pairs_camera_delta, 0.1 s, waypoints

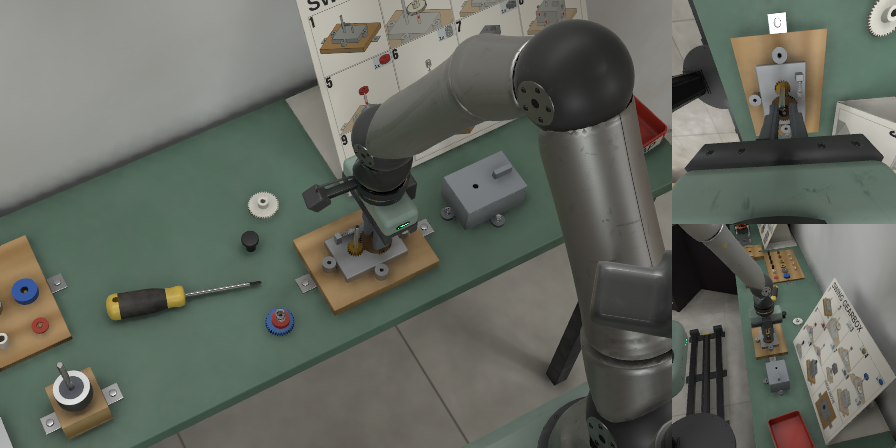R 53 13 1477, -1 50 86, -48 -76 44, 14. Camera 1331, 1 -50 -86

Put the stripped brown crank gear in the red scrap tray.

position x=+0 y=-15 z=-26 rotation rx=+0.0 ry=+0.0 rz=+0.0 grip=-5
